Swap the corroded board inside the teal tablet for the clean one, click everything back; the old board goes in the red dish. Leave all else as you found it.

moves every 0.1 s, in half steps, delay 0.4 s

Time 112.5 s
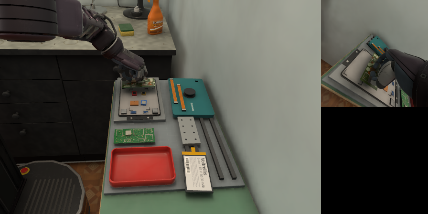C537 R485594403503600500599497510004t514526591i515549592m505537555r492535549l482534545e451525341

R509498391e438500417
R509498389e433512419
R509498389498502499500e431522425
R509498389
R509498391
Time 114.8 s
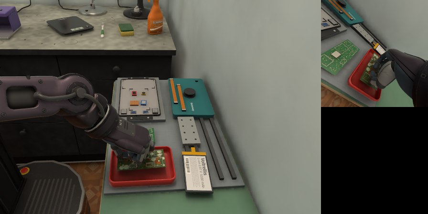C537 R492596333503600500600497509004t514526591i515549592m505537555r492535549l482534545e415532294

R497508501
hold
hold
R499498502499500502500
hold
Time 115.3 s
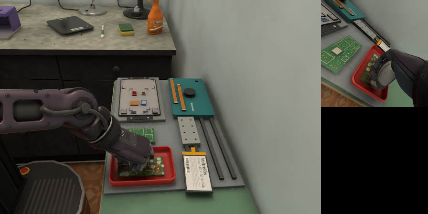C537 R492602333499600504600500508004t514526591i515549592m505537555r492535549l482534545e416533294

hold
hold
R499498502t500502499i500498499
Rt501500500i500499500
Rt500498500i500502500
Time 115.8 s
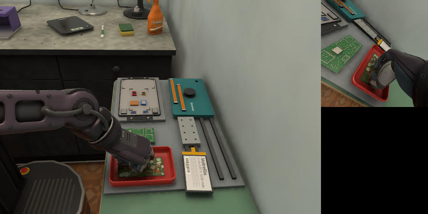C537 R492602333498600504600501508004t514526591i515549592m505537555r492535549l482534545e417533295

Rt500495500i500505500
Rt499496500i499506500m500500501r500500501l500500501
Rt500499500m500499504r500499503l500499502
Rm500499506r500499504
R497486503m500500505r500499504l501499503
R497466503m500500504r500500503l501499502
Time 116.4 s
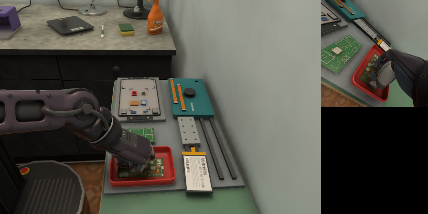C537 R492602333498600504600501508007t515525591i515551592m505537555r492535549l482534545e417533295

R493454521499500497500l500500501
R487456550497500497500r500500502l500500501
R479470577495498496500l500500501e523486514
R475488595496498494500e536486523
R477498591498498495500l500500501
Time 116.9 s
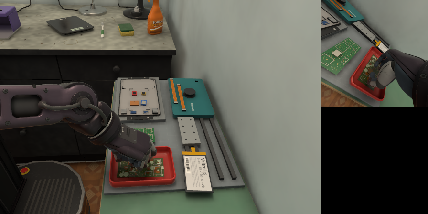C537 R492598334499600504600501508009t514524591i514555592m505537561r492534554l482532548e416533294

R480502569
R487502542498498499500
R493500521498500499500
R496500511
hold
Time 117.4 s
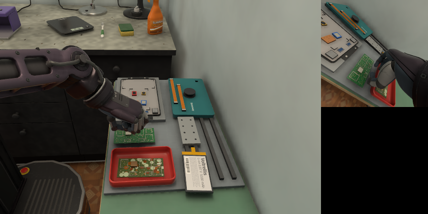C537 R487593351503600501600497509009t514524591i514555592m505536562r492534556l482532549e422530298

hold
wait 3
R499510502
R500522500
R502530501
R502530501501498498500
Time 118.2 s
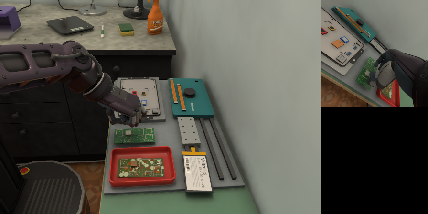C537 R486594357503600500600497509009t514524591i514555592m505536562r492534556l482532550e425530300

R499526502
R497518501
R499510502498500499500
hold
hold
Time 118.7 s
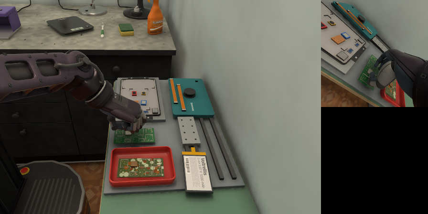C537 R486599357503600501599497510009t514524591i514555592m505536562r492534556l482532550e426532301

hold
Rt500505500i501495500
hold
Ri501494500
Ri500494500
Rt500498499i500499499
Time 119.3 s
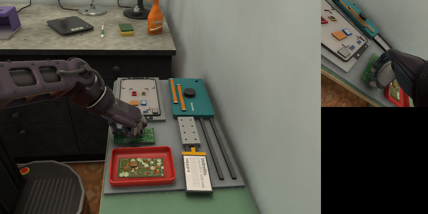C537 R486602357504600500599496510009t514524591i514555592m505536562r492534556l482532550e426534301

Rt500501498i500497497m500500499r500500498l500501499
Rm500500497l501500498
Rt501503499i501496499r500500497
Rm500500497l501500498
Rt501504499i501496499m500500497r500500498l500500498
